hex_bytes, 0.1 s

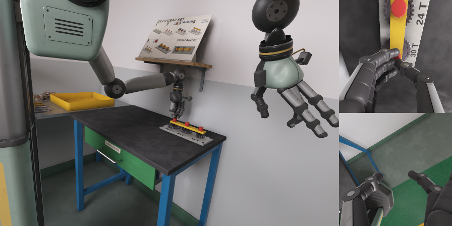R 274 88 409, 38 91 18, 42 1 -91, 50, tips 0 -35 145, 23 102 129, 0 33 147, -23 103 129. L 66 274 1004, 2 100 2, -65 3 -76, 0, tips 0 6 144, 23 -2 145, 0 -6 147, -23 -2 145. Base. Camera 1153, 3 25 97, 99 -11 0

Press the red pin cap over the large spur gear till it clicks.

8008008008008008009AE800800800800800800800800800800800800800800800800800800FF78007EC7EA80080D7F28008137F38008107F2800800800
